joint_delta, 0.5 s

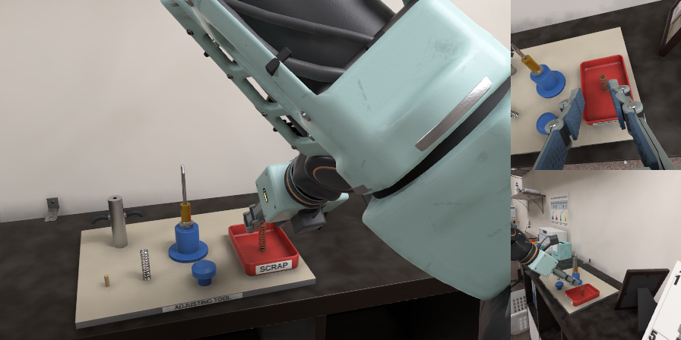R joints -51 49 -59 139 -35 -53 -126, 550 11 106, 75 8 -66, 11 -99 0, 37. Torso joints 321. Camera -97 190 466, 90 -22 -38, -25 -97 -1

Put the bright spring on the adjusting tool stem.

R378479513506534542493500
